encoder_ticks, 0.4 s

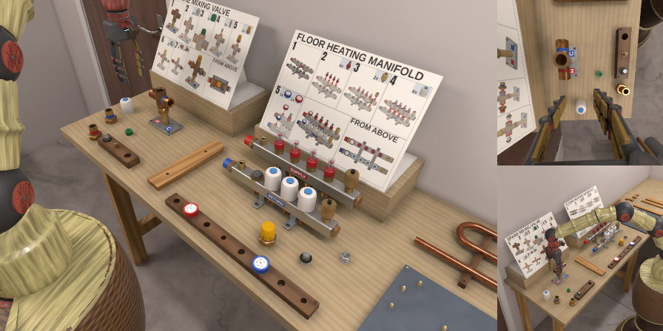R joints -20 33 19 64 -1 64 -50, 708 238 189, 0 -1 -100, -94 35 0, 58. Torso joints 254. Base. Camera -201 -558 760, 70 29 -65, 38 -92 0
1826,2422,2269,2776,2042,2774,1484,58,254,0,0,2048

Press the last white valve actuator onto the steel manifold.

1771,2573,2233,2644,2048,2786,1536,58,254,0,0,2048
